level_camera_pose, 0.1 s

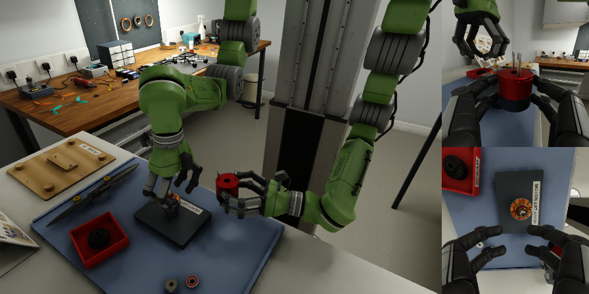R -103 425 431, 0 100 0, 57 0 82, 35, tips 19 -26 131, 18 25 131, -18 23 131, -18 -23 131. L 20 459 488, -96 0 29, 29 0 96, 50, tips 19 32 146, 18 -34 146, -18 -34 146, -18 33 145. Base. Camera 549, 0 56 83, 100 0 0
R474606358500600500557500582035t500500500i500500500m500500500r500500500 L505615372404500529529500596050t500500500i500500500m500500500r500500500 B500500500

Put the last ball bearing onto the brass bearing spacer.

R478610346500600500556500583034t500501500m500502500r500498500 L505615372404500529529500596035t499459480i500556470m500556470r500445468
